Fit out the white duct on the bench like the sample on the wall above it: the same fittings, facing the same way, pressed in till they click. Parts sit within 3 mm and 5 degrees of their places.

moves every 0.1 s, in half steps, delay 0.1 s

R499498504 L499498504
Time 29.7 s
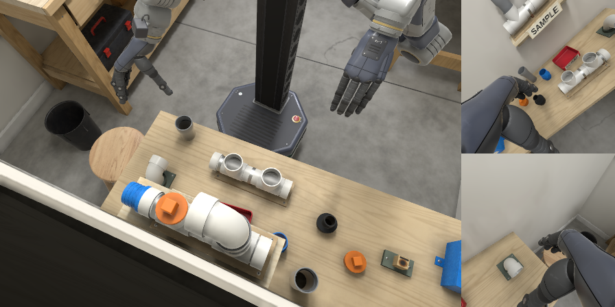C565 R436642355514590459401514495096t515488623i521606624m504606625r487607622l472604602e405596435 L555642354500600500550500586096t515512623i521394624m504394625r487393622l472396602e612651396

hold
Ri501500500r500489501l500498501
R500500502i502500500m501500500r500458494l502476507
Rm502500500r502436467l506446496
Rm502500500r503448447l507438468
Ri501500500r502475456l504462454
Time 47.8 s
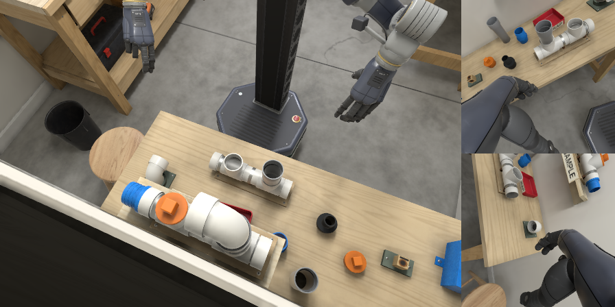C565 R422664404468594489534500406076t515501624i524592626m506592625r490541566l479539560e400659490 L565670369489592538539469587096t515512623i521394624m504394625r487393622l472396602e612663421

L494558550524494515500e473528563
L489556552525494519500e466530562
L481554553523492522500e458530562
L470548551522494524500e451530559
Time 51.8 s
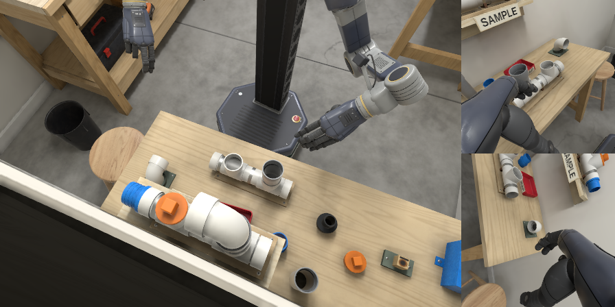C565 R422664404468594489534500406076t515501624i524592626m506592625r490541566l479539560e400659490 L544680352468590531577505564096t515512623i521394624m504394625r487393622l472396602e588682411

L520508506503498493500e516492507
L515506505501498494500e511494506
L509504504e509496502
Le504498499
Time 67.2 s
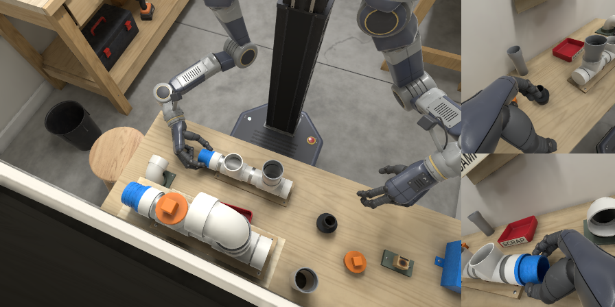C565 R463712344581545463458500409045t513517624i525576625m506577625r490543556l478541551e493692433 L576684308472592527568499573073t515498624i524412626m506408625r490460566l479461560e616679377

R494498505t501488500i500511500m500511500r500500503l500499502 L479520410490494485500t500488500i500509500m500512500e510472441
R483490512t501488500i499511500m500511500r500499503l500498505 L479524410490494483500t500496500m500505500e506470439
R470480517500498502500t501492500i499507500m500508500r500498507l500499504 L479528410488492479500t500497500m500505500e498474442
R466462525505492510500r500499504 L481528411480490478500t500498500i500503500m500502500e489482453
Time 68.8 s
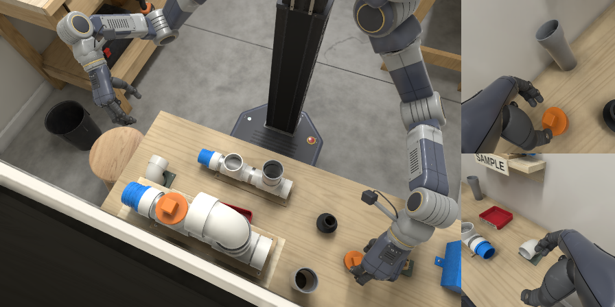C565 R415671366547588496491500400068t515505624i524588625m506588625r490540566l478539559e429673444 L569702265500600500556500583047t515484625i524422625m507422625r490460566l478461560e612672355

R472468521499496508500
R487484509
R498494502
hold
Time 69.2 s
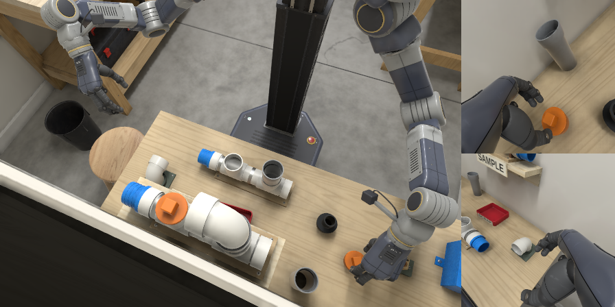C565 R409665370542591497493499400068t515505624i524588625m506588625r490540566l478539559e423667446 L569702265500600500556500583047t515484625i524422625m507422625r490460566l478461560e613672355

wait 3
R502500502
hold
R502500502
hold
hold
L500500502500490500500t500494500i500504500m500504500
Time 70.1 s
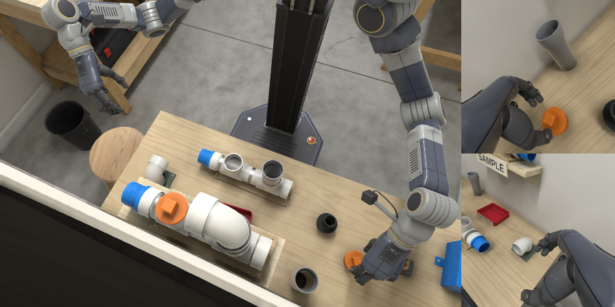C565 R409665370542591497493500400068t515505624i524588625m506588625r490540566l478539559e423667446 L569702265500600500556500583047t515484625i524422625m507422625r490460566l478461560e613672355

L500502502500476500500i500505500m500505500
L500504502500462500500t500494500i500505500
L500506502500452498500t500499500i500501500m500501500
L500508502500444498500t501491498i500504499m499504499r500500499l501500499
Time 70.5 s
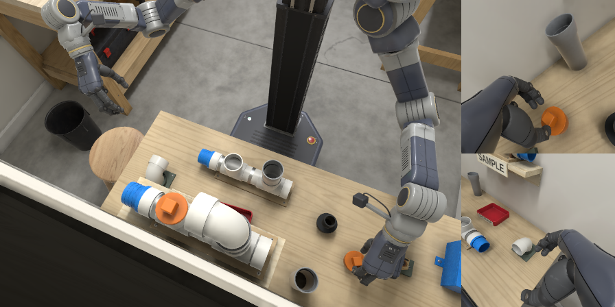C565 R410665370542591497493500400068t515505624i524588625m506588625r490540566l478539559e423667446 L569703265500600500537500593036t515478625i524427625m507427625r490460566l478461560e611674357

L500508502498442500500t500499500i500502500m500503500r500499500l501500500e476514502
L500512502498452500500t500491498i500505499m500504499r500500499l500500499
L500516502500464500500t499503501i500500501m500500501r500500501l500500501
L500528502502480500500l500500501
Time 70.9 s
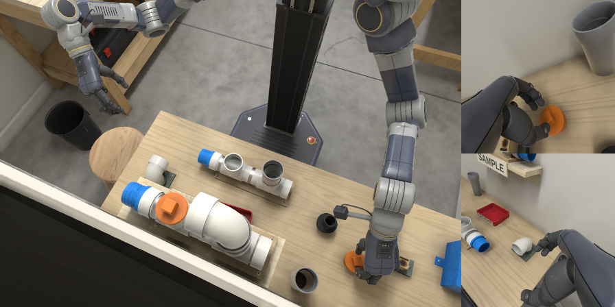C565 R409665370542591497493500400068t515505624i524588625m506588625r490540566l478539559e423667446 L569706266500600500498500600027t515472623i524431625m507430624r490460566l479461559e606678358

L500534502500494500500t500505501l501500500
L500522502
L502506502l500500499
hold
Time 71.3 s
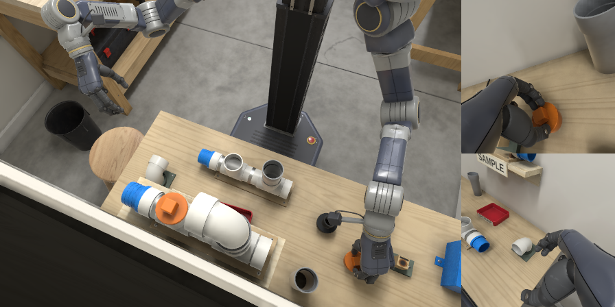C565 R409665370542591497493500400068t515505624i524588625m506588625r490540566l478539559e423667446 L568711266500600500493500600032t515476624i524429626m506429625r490460567l479461560e603680359

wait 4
L502498500
hold
hold
L502500502
hold
Lt500495500i500506500m500505500
hold
Lt500495500i500507500m500505500
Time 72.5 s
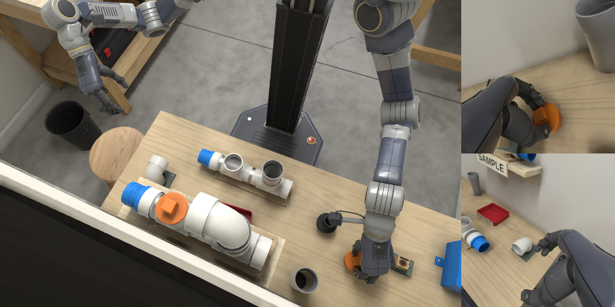C565 R409665370542591497493500400068t515505624i524588625m506588625r490540566l478539559e423667446 L569711265500600500493500600028t515474624i524432626m506432626r490460567l479461559e603680359

Lt500496500i500507500m500506500
Lt500496500i500507500m500505500
Lt500501500i500502499m500506500
Lt500495499i499504499m500502499r500500499
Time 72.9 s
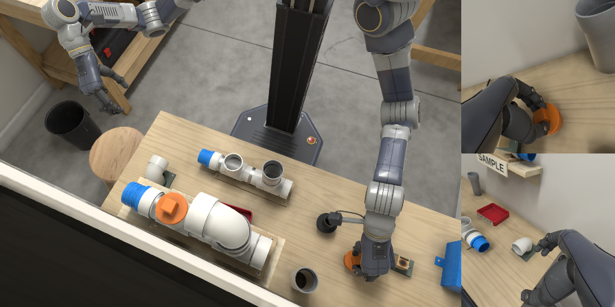C565 R409665370542591497493500400068t515505624i524588625m506588625r490540566l478539559e423667446 L569711265500600500493500600019t515472625i524438627m506437626r490460567l479461559e603680359

Lt501486496i499507497m500505497r500500497l500500498
Lt502477493i498511497m500507496l501500497
Lt503477492i498511496m499509496r500500497
Lt503477492i498512496m499510496r500500497l501499497
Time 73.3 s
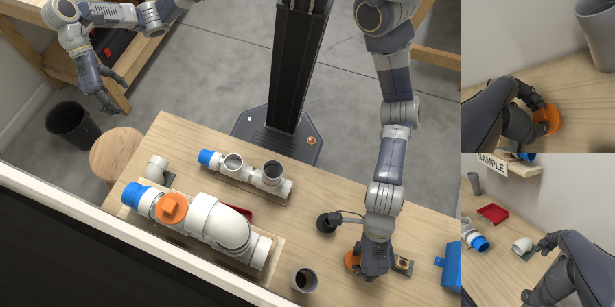C565 R409665370542591497493500400068t515505624i524588625m506588625r490540566l478539559e423667446 L569711265500600500493500600017t515471624i524439626m507438625r490460564l479461557e603680359

Lr500500497
Lr500500497l500500498
Lt503478493r500500497l500500498
hold
L500488502r500499497l500499498
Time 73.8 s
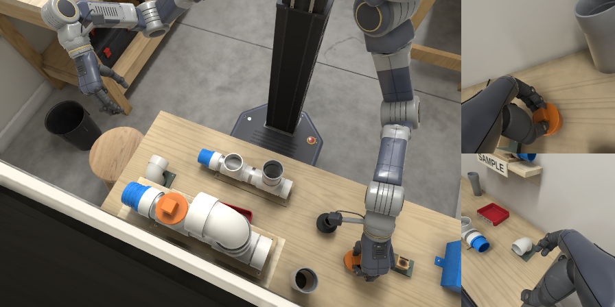C565 R409665370542591497493500400068t515505624i524588625m506588625r490540566l478539559e423667446 L569711265500600500493500600017t515470624i524439626m506438625r490460560l479460554e603680359

L500468502
L487446511500504500500
L462430526500508502500r499499499l500499499e508486479
L440426540500512504500e502486478
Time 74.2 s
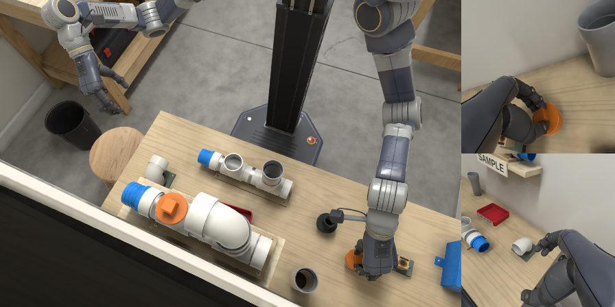C565 R409665370542591497493500400068t515505624i524588625m506588625r490540566l478539559e423667446 L568705266500600500494500600017t515470624i524439626m506438625r491459557l479459552e604678358

L426432547501514506500e494488477
L418438548501514508500r500499499e487490473
L414442549501516510500e483488468
L414446549503518510500e479486466
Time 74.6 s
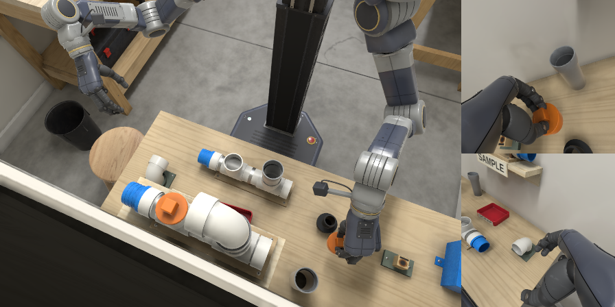C565 R409665370542591497493500400068t515505624i524588625m506588625r490540566l478539559e423667446 L552690276496600500504500600017t515470624i524439626m506438625r490458557l478458552e603676353

L413450551503518510500e474484462
L411452553503516508500e470482461
L411454555503516506500e462480458
L411458557500514504500e456478458
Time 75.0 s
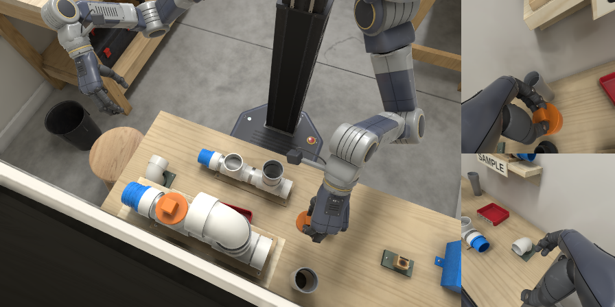C565 R409665370542591497493500400068t515505624i524588625m506588625r490540566l478539559e423667446 L531678287489599502517499599017t515470624i524439626m506438625r490458556l478458551e597673345

L410464561500512502500e448476457
L410470565500510498500e438474458
L412476571497508494500e430472461
L417486578497506492500e423474469
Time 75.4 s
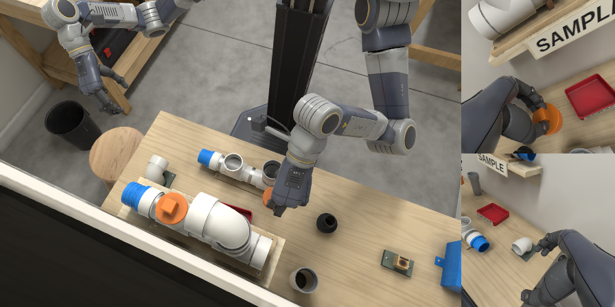C565 R409665370542591497493500400068t515505624i524588625m506588625r490540566l478539559e423667446 L511670300489599503526500597017t515470624i524439626m506438625r490458556l478458551e585667335

L424498586497506490500e418480482
L432514589495506490500e423490495
L443530592495506492500e433502509
R504498502 L458544581497506494500e453514517
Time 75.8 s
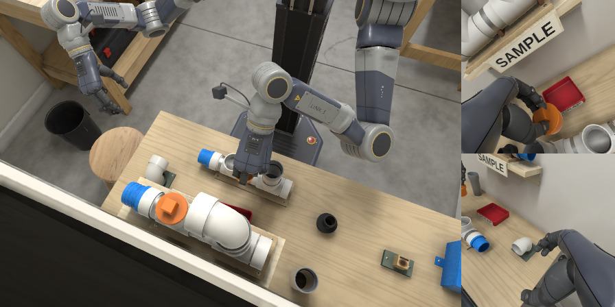C565 R409665370542591497493500400068t515505624i524588625m506588625r490540566l478539559e423667446 L493670319496600500530501595017t515470624i524439626m506438625r490458556l478458551e568663331

L475554557500508498500e484522522
L489554533500506500500
L499544512
L502528502
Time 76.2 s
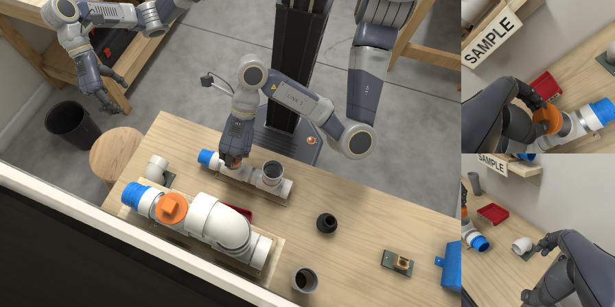C565 R409665370542591497493500400068t515505624i524588625m506588625r490540566l478539559e423667446 L486681332499600499535501594017t515470624i524439626m506438625r490458556l478458551e562667335

L502512500
hold
hold
hold
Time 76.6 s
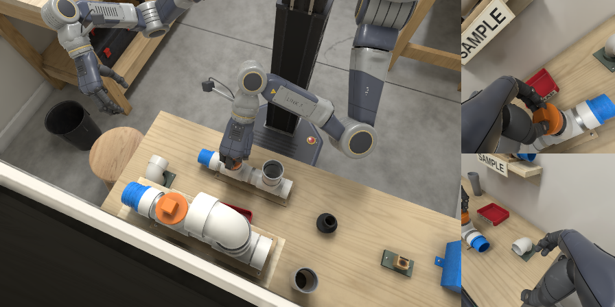C565 R409665370542591497493500400068t515505624i524588625m506588625r490540566l478539559e423667446 L486685332499600499535501594017t515470624i524439626m506438625r490458556l478458551e564669337

hold
hold
L504498502
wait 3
L502502502
L500504502
L500510502500502500500
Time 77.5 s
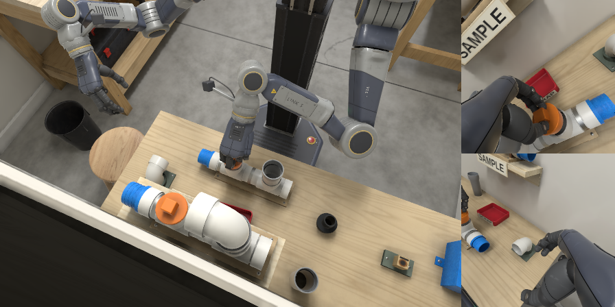C565 R409665370542591497493500400068t515505624i524588625m506588625r490540566l478539559e423667446 L487686332499600499535501594017t515470624i524439626m506438625r490458556l478458551e564669337

L502514502
L504518502
L504518502
L502510500
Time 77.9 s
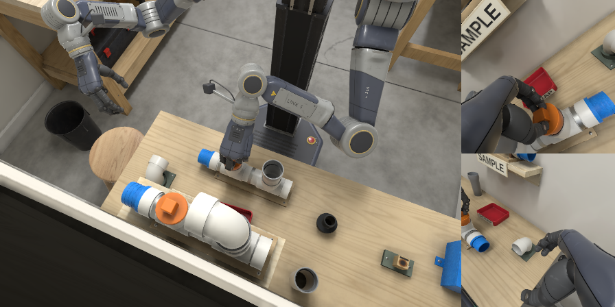C565 R409665370542591497493500400068t515505624i524588625m506588625r490540566l478539559e423667446 L486689333499600499536501593017t515470624i524439626m506438625r490458556l478458551e565671338

L502504500
hold
hold
L502510498502500498500
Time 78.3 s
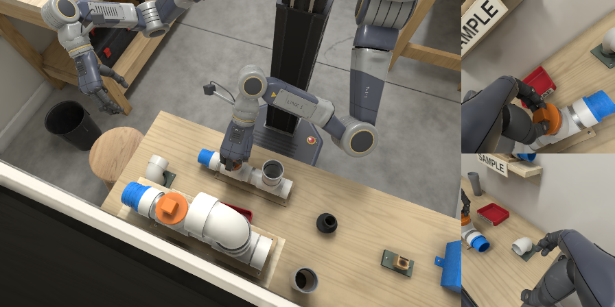C565 R409665370542591497493499400068t515505624i524588625m506588625r490540566l478539559e423667446 L486690333499600499536501593017t515470624i524439626m506438625r490458556l478458551e566671338

L504518498506500497500
L506524497504498504500
L506522501497498508500
L502524504492500499500e504504504
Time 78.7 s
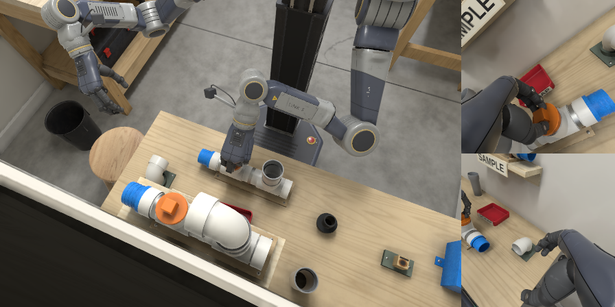C565 R409665370542591497493499400068t515505624i524588625m506588625r490540566l478539559e423667446 L487692332497600501535500594017t515471624i524440626m506439625r490458556l478458551e567672340

L496528504491500487500e483492494
L496528498502500484500
L499524494515500488500
L506524495512500503500
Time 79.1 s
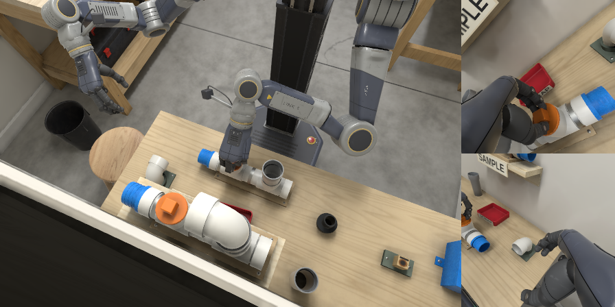C565 R409665370542591497493499400068t515505624i524588625m506588625r490540566l478539559e423667446 L486694332503600500536499593017t514472624i524441625m506440625r490458556l478458551e565671339

L510524499503500514500
L508522501499500510500
L506522501
hold
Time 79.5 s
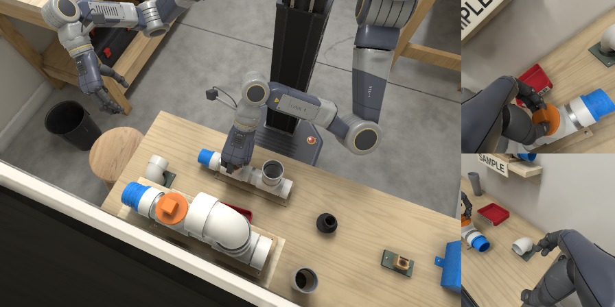C565 R410665370542591497493499400068t515505624i524588625m506588625r490540566l478539559e423667446 L486694332496600502536499593017t515472625i524441625m506440624r490458556l478458551e569674341

hold
L504516502497500494500
L502508502493500493500
L502502502493498495500
L504498502
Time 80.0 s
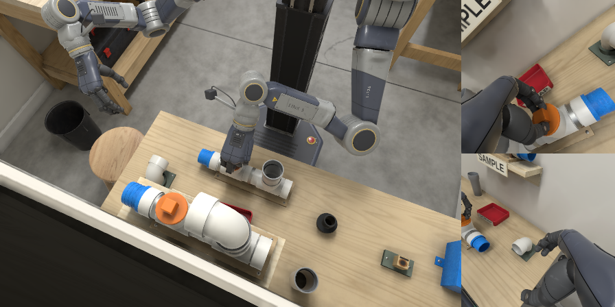C565 R409665370542591497493500400068t515505624i524588625m506588625r490540566l478539559e423667446 L486694332499600500536500593017t515472625i524441625m506440625r490458556l478458551e567673340

L504494502
hold
hold
Lt501483495i498509497m500507497r500499500
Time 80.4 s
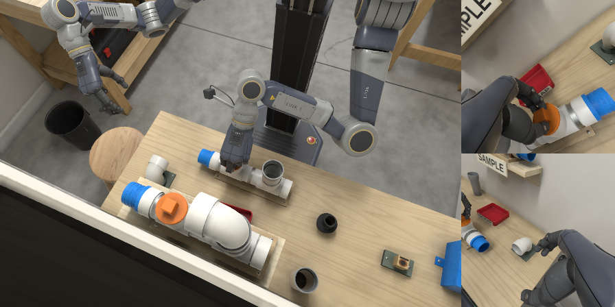C565 R409665370542591497493500400068t515505624i524588625m506588625r490540566l478539559e423667446 L486693333500600499536501593017t515471625i524440626m506439625r490458556l478458551e567673340

L504498500t500494499i499503499m500503499
Lt500501500i500499500m500499500r500501500
Lt500502500i500498500m500498500r500501500
Lt500503500i500497500m500497500
L502494502t500504500i500496500m500496500
L502478502t500510500i500487500m500488500r500501504l500501501
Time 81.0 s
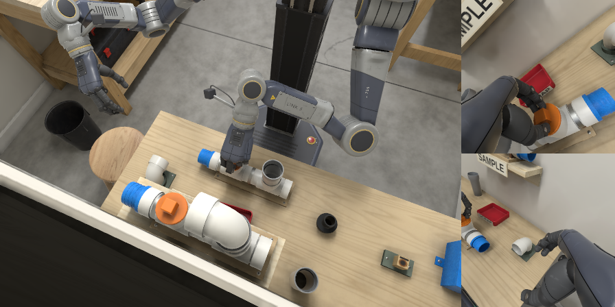C565 R409665370542591497493500400068t515505624i524588625m506588625r490540566l478539559e423667446 L487693332500600499535501594023t515475625i524437626m506436626r490458556l478458551e567673340

L500462502500504500500t500517500i500480500m500481500l501502506
L490450503498514498500t500523500i500475500m500476500r500501507e479470474
L478448502498526496500t500516499i500482499m500482499l500501503
L458466498495540492500i500490499r500500504l500500502
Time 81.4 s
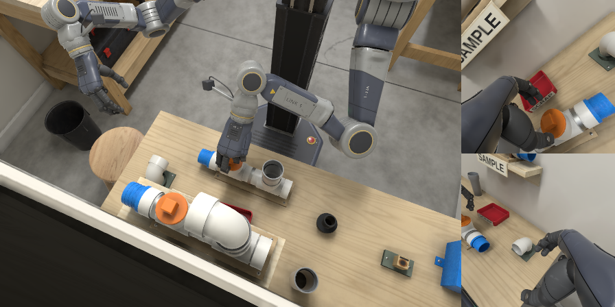C565 R409665370542591497493500400068t515505624i524588625m506588625r490540566l478539559e423667446 L485684333500600498542502591066t515494625i524413626m506414626r490460562l479461557e564669337

L438488498491550493500m500496500l500500502
L428502499489554493500r500500502
L424508499489556495500l500500502
L424510499490556497500e479470486
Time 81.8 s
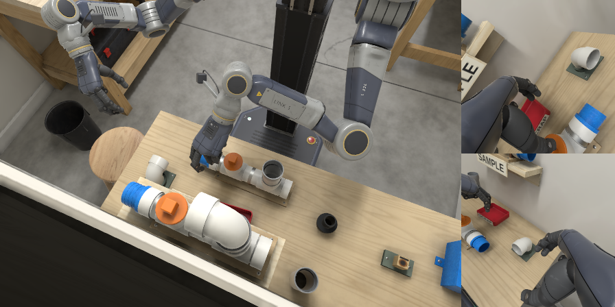C565 R409665370542591497493500400068t515505624i524588625m506588625r490540566l478539559e423667446 L470682332505599490573503568077t515499624i524408625m506407625r490460565l479461559e558662332

L426510499490556497500
L424510499490556497500
L424510499490556497500
L423508497488556497500
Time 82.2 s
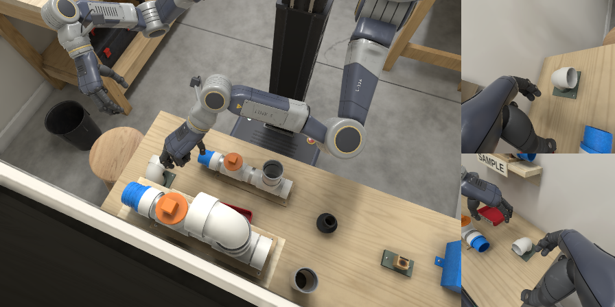C565 R409665370542591497493500400068t515505624i524588625m506588625r490540566l478539559e423667446 L453684331503598481595503531077t515499624i524408625m506407626r490460566l478461560e551655330

L423506497488556497500
L426506499488556497500
L430508499488554499500
L438518498488552501500
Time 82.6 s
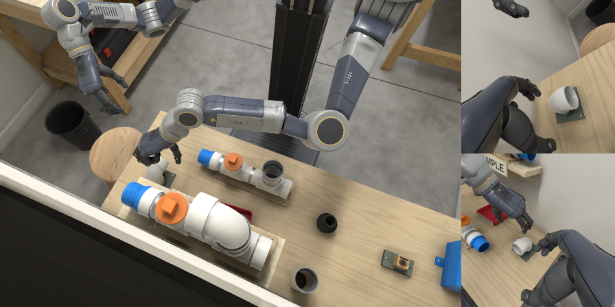C565 R409665370542591497493500400068t515505624i524588625m506588625r490540566l478539559e423667446 L435686330496596472599500488077t515499624i524408625m506407626r490460566l478461560e541648331

L449530497490546503500
L474538497494530503500
L494538499496514502500
L502524500
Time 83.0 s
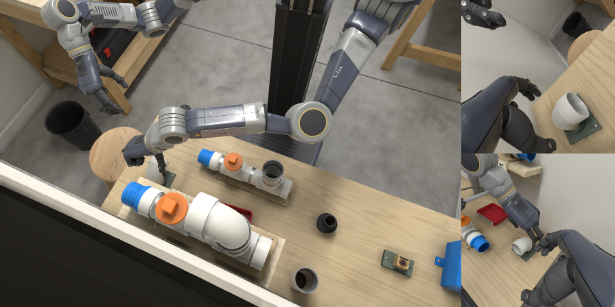C565 R409665370542591497493500400068t515505624i524588625m506588625r490540566l478539559e423667446 L425692329487594469592499461077t515499624i524408625m506407626r490460566l478461560e532646335

L504508502
hold
hold
L502512502t500494500i500505500m500504499e498498500
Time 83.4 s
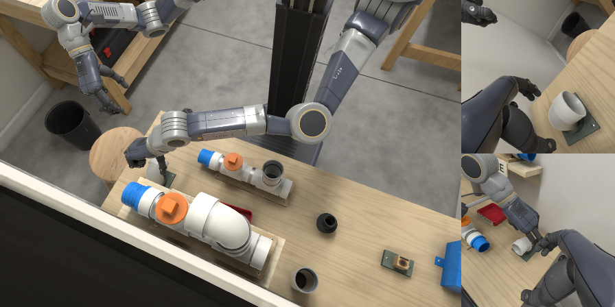C565 R409665370542591497493500400068t515505624i524588625m506588625r490540566l478539559e423667446 L425694329486594468592500460077t515499624i524408625m506407626r490460566l478461560e532648336

L502526502t500493500i500506500
L504534502i500506500m500505500
L504538502t500498500i500501500m500501500
L502534502t500492500i500504500m500504500r500500499l501500499
